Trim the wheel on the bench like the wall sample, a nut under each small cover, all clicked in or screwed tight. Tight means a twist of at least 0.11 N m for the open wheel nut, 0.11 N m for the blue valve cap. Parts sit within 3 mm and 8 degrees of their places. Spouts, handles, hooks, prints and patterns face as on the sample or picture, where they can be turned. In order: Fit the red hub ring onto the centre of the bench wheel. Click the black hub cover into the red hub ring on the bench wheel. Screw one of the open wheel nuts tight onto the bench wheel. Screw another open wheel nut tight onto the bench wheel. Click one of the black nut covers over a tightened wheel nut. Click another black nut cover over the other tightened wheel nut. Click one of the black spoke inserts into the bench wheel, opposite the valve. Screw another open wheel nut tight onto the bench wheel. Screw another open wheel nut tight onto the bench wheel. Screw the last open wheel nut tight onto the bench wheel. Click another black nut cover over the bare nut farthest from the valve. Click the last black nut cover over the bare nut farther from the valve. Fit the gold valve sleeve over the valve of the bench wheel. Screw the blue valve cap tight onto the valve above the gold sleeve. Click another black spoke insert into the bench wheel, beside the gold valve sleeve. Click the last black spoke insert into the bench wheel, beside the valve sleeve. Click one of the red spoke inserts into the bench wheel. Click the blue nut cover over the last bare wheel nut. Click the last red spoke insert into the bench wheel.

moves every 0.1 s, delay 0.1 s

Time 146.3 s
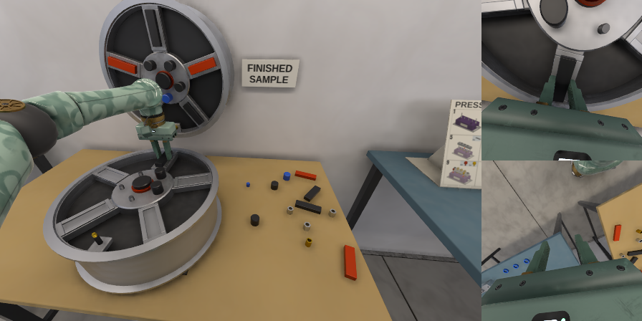C534 R622565255500600500407500536050e631538189 L430590385501600501400501507025e408532316 E521534

L500510500
hold
L500509500500501500500
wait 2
L500510500
L500511500
L500513500
L500514500
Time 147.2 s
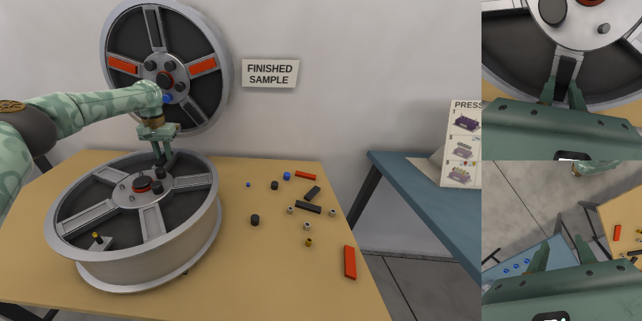C534 R622565255500600500407500536050e631538190 L430591386501600502400501507025e408532316 E521534

L500515500
L500516500
hold
hold
L499502502500500500500
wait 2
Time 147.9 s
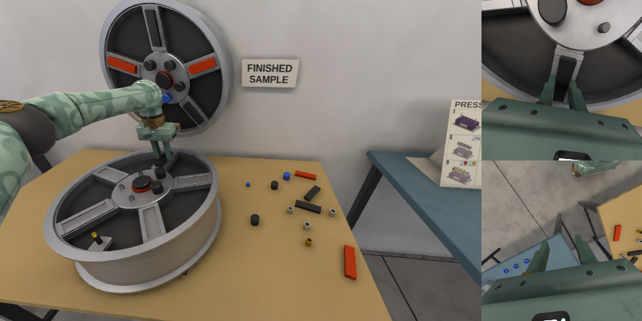C535 R622564254500600500407500536050e631538188 L430590386501600502400501507025e408532315 E521534

hold
hold
hold
L500500500500500500500
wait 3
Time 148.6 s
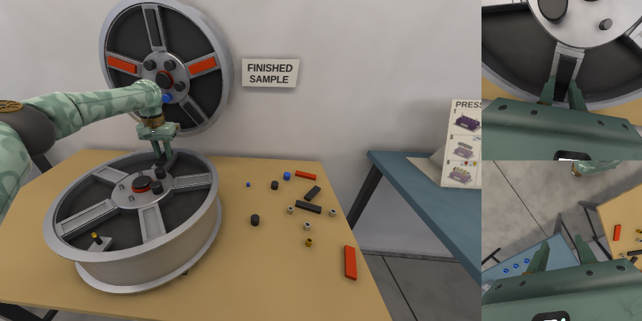C535 R622564254500600500407500536050e631538189 L430590386501600503400501507025e408532315 E521534

L500500500500500500500
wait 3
L500500499500500500510
L500500499500500500509
hold
hold
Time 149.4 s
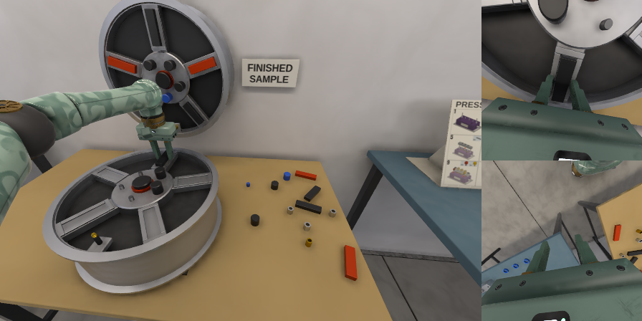C535 R622564254500600500407500536050e631538189 L430590386501600503400501507034e407532315 E521534

hold
L500501497498500500500
L500501496
L500494497
L499488498
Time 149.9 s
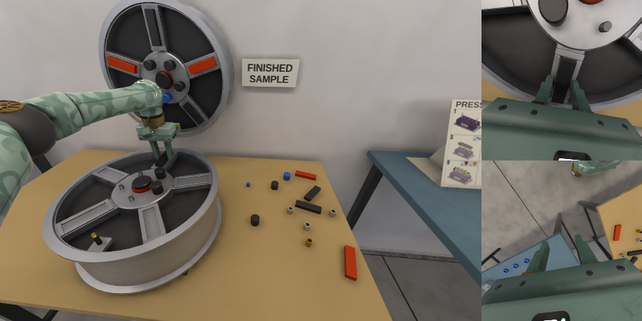C535 R622564254500600500407500536050e631538189 L430590385501600501400501507034e407531315 E521534

L499488499
L500493500
L500497500
hold
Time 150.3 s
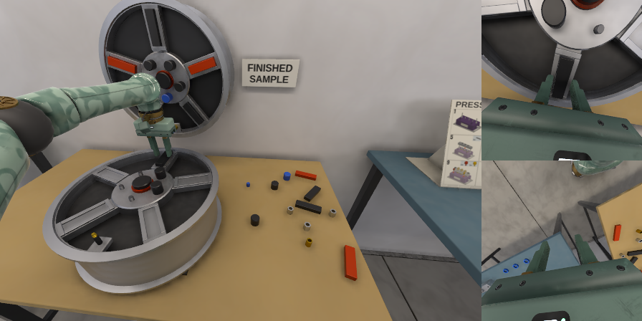C535 R622564254500600500407500536050e631538189 L430586385501600501400501507034e408530315 E521534

L500499499
L500499499500501500473
hold
hold
hold
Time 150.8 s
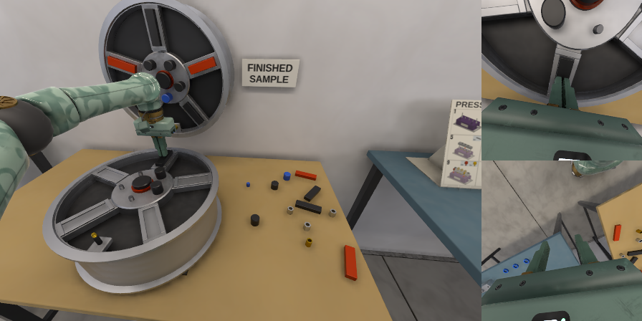C535 R622564255500600500407500536050e631538189 L430586385501600501400501508003e408530315 E521534

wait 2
L500502500
L500504500
L500504500
L500504499
L499504499
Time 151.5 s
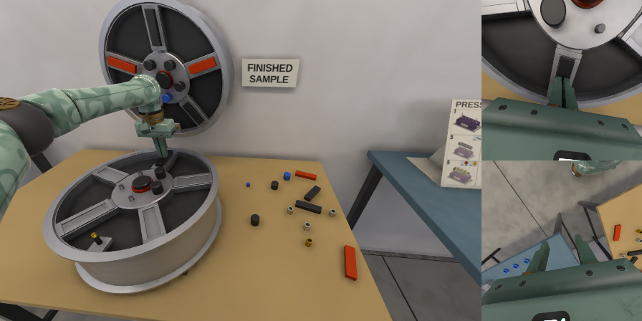C535 R622564255500600500407500536050e631538189 L430588385501600501400501508003e408531315 E521534

L499506499
L499508500
L499510500
L499512500
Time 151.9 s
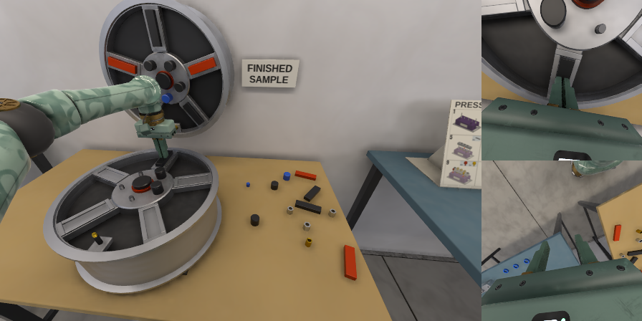C534 R622565255500600500407500536050e631538189 L430588385501600502400501508003e408531315 E521534

L499513499
hold
hold
L499504500
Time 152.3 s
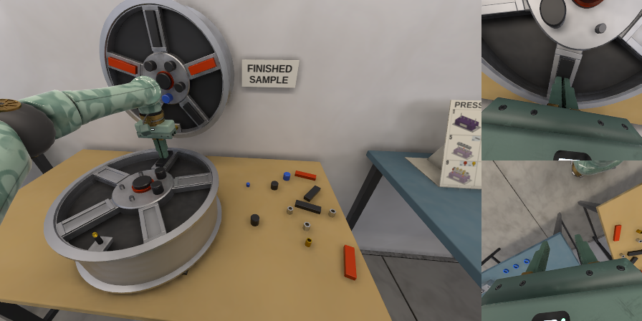C534 R622565255500600500407500536050e631538189 L430588386501600502400501508003e407531316 E521534

L499495497499500500505
L498483485
L497472470500500500509
L495473457
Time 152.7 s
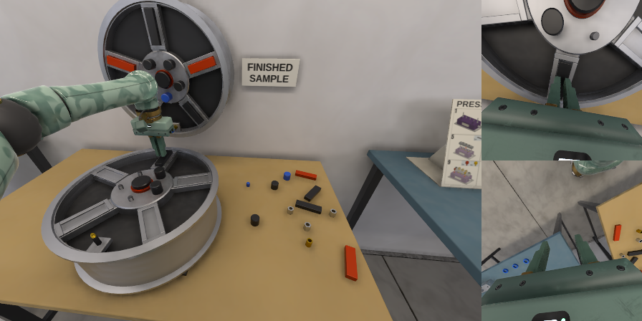C535 R622564254500600500407500536050e631538189 L429581378500600501400500508016e401528311 E521534

L495480451499500500507
L495484449e465496470
L495484448499500500508
L495485448
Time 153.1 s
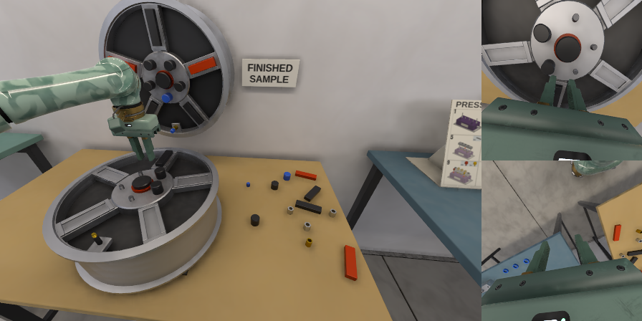C535 R622565255500600500407500536050e631538189 L427574357500600502400500508031e385527297 E521534

L494486449498500500504
L495487453
L496488459
L497490466
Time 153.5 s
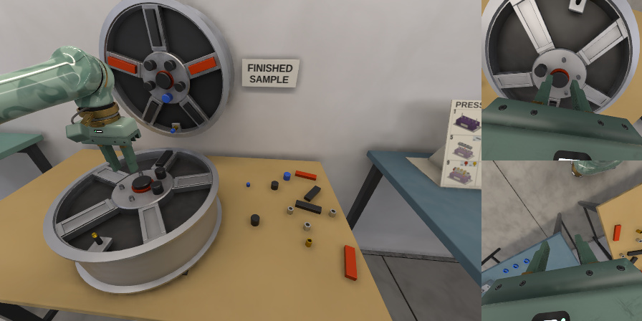C535 R622565255500600500407500536050e631538189 L425568336500600501400500508035e375532286 E521534

L497493474
L498497484
L499501492
hold
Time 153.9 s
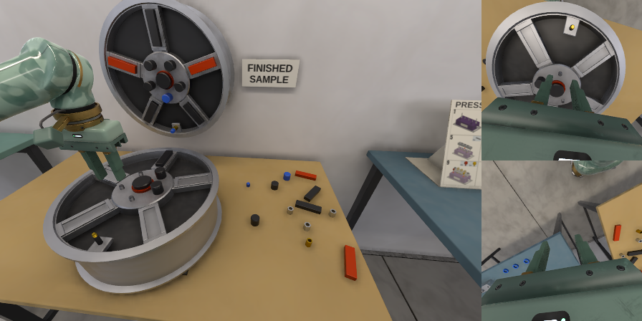C535 R622565255500600500407500536050e631538189 L425567329500600501400500508035e373535283 E521534

hold
hold
B500501503
B502503511
B504506523
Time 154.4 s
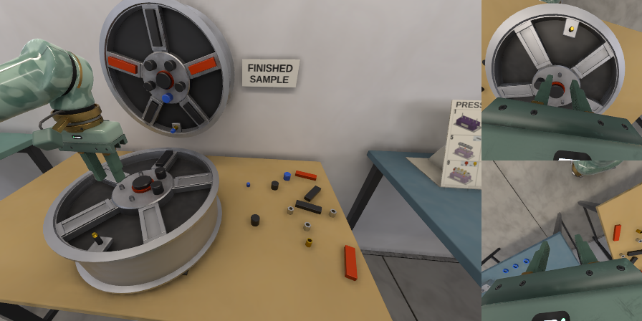C535 R622565255500600500407500536050e631538190 L425567329500600500400500508035e372535283 E521534

B505509535
B506513546
B508516555
B509517563
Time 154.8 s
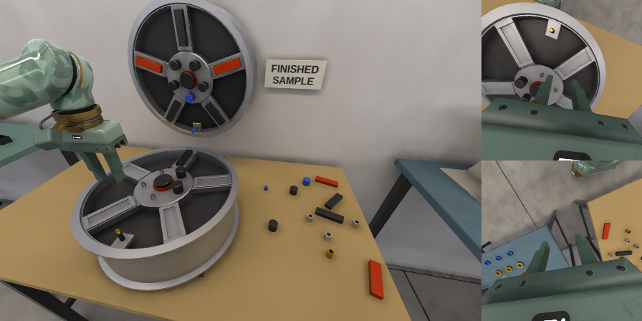C534 R622565255500600500407500536050e630538193 L425567329500600500400500508035e370535281 E521534

B509519569
B510520573
B510521575
B510521575
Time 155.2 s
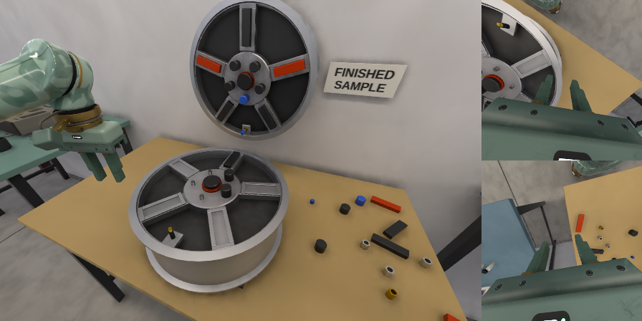C535 R622565255500600500407500536050e630538194 L425567329500600500400500508035e370535280 E521534

B510520573
B510519569
L500499499 B509518564
B508516556
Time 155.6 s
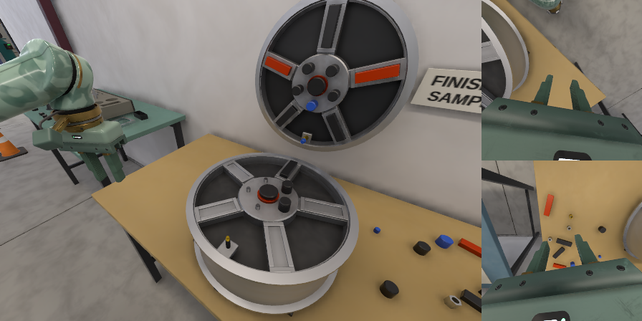C535 R622565255500600500407500536050e631538193 L425567329500600500400500508035e370535281 E521534

B506513546
B505510536
B504506525
B502503512
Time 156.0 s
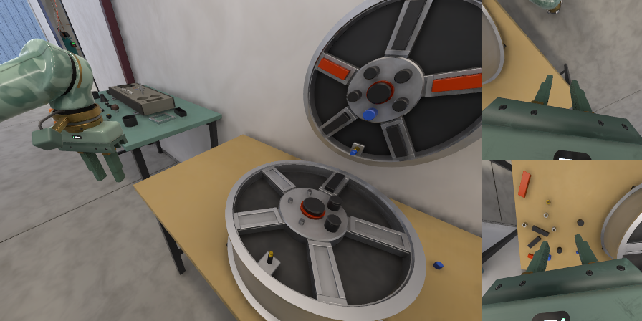C535 R622565255500600500407500536050e631538190 L425567329500600500400500508035e372535282 E521534

hold
hold
hold
hold
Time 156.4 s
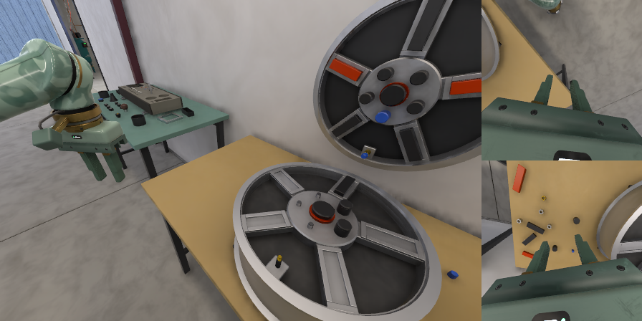C535 R622565255500600500407500536050e631538189 L425567329500600500400500508035e373535283 E521534

hold
hold
E498500
E481500
E452500
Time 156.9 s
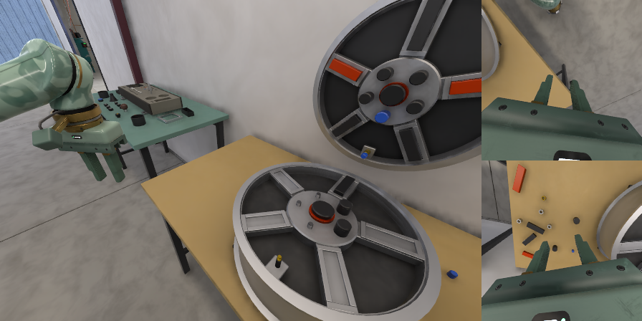C535 R622565255500600500406500535050e631538190 L424567328500600500400500508035e373535282 E521534

E418499
E389499
E372499
E369499
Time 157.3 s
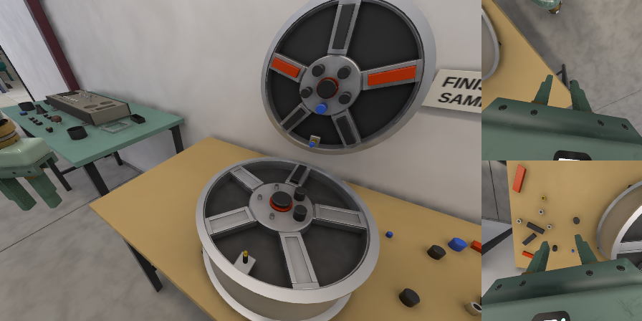C534 R604565297500600500400500500050e636538239 L393567295500600500404500472035e361535234 E500534

E381499
E407500
E442500
hold
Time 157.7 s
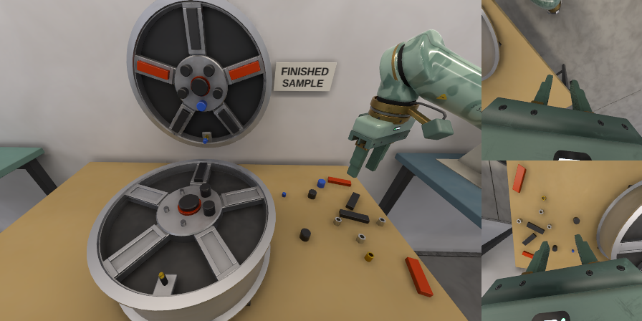C534 R558565338500600500412500452050e614538303 L373567237500600500429500430035e374535168 E472534

hold
hold
hold
hold
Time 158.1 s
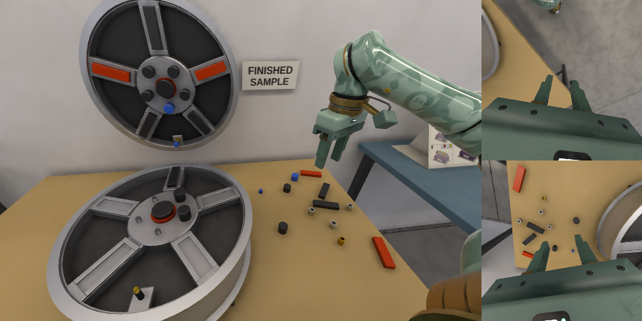C534 R551565342500600500415500447050e609538310 L373567229500600500433500425035e378535160 E468534

hold
R502506502500494500500
R503513504500487500500
R504517506500484500500
R504517506500483500497
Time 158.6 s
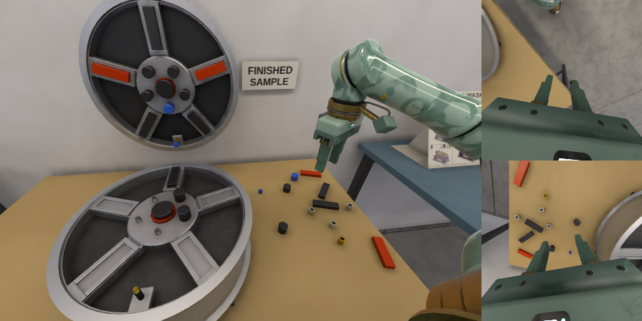C534 R552570344500600500425500434050e610540309 L373567229500600500433500425035e378535160 E468534

R504517506501483500500
R504518507501483500500
R504518507500482500500
R504518506500482500500
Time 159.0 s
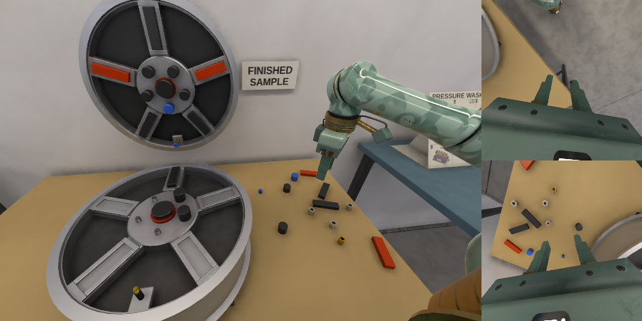C534 R553578347500600500445500416047e611541307 L373567229500600500434500425035e378535160 E468534

R504518506501482500500
R505517506501483500497
R505517506500483500500
R504518506500482500495
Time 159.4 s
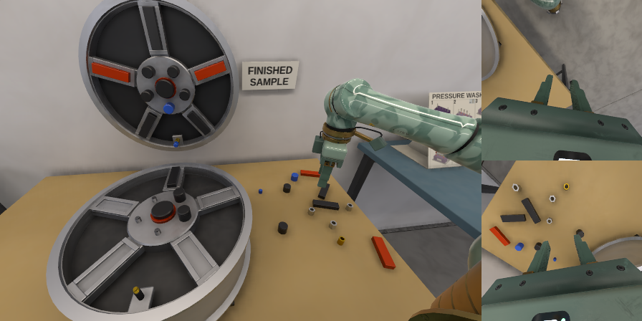C534 R555586350500600500469500405044e612542306 L373567229500600500434500425035e378535160 E468534

R504518506500482500500
R504518506500482500500
R504518507501483500500
R504518507501483500500
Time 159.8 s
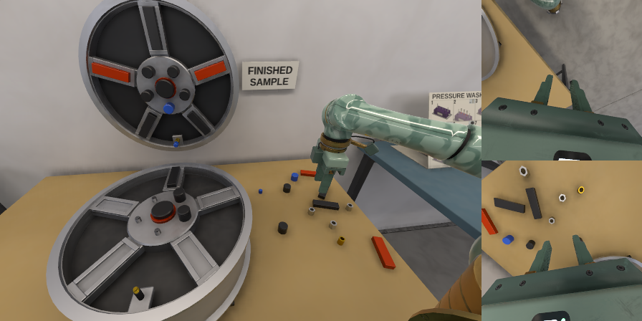C534 R557594353500600500496500400042e612543306 L373567229500600500434500425035e378535160 E468534

R504517506500482500500
R504517506500482500496
R504518506501482500500
R504518506501483500500
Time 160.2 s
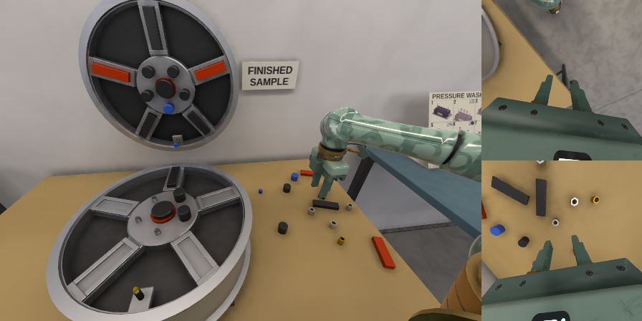C534 R559603356500600500524500403038e612544306 L373567229500600500433500425035e378535160 E468534

R504518505500483500500
R504518505500482500500
R504518505501482500500
R503518505501483500500
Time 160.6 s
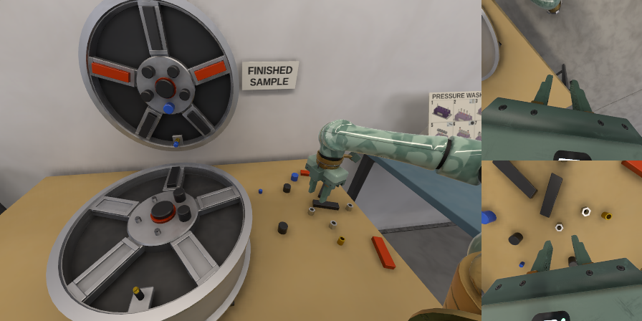C534 R560611358500600500549500413038e611546307 L373567229500600500434500425035e378535160 E468534

R502518504500487500500
R502518503500490500500
R501514502
R501509500
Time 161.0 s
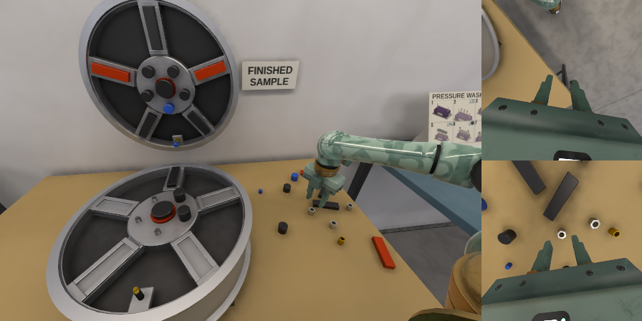C534 R561619359500600500562500422038e610547309 L373567229500600500434500425035e378535160 E468534

hold
hold
hold
R500500500
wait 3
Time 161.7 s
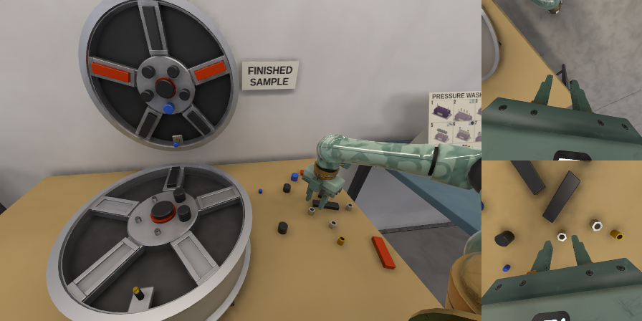C534 R561620359500600500562500421038e610548309 L373567229500600500434500425035e378535160 E468534

R500507499
R499515499
R499518500
R500517500
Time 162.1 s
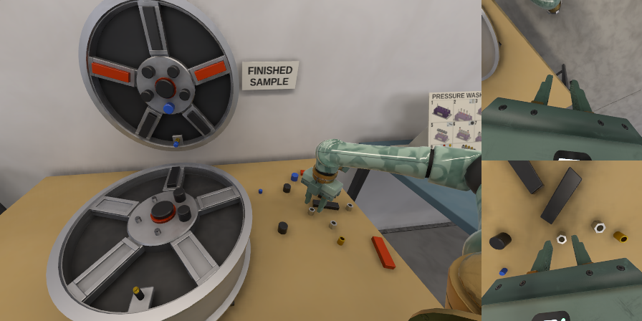C534 R561625359500600500562500421038e609549310 L373567229500600500433500425035e378535160 E468534

R500512499
R500506500
R500503500
hold
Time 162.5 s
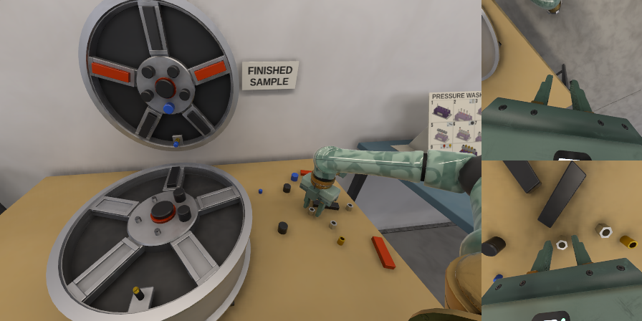C534 R561629359500600500562500421038e608550310 L373567229500600500434500425035e378535160 E468534

hold
R500499499500501500462
hold
hold
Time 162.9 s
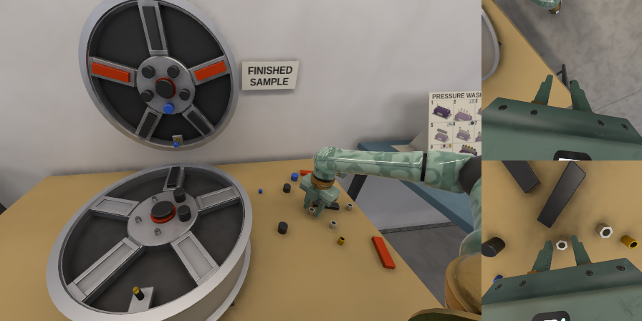C534 R561629359500600500561500421018e608550310 L373567229500600500434500425035e378535160 E468534

hold
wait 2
R500490500
R499480499500499500500
R494471496500493500500
